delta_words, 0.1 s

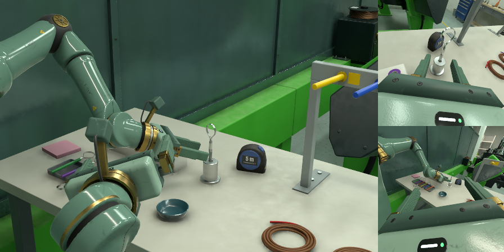R -86 318 669, 5 7 100, 94 -33 -2, 110. L 26 514 1115, 89 36 27, 30 -1 -95, 50. Camera 596, 0 37 93, 100 -1 0

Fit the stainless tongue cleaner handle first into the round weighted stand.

R right 0 L left 29 up 25 near 9 tipaway 0 open 10
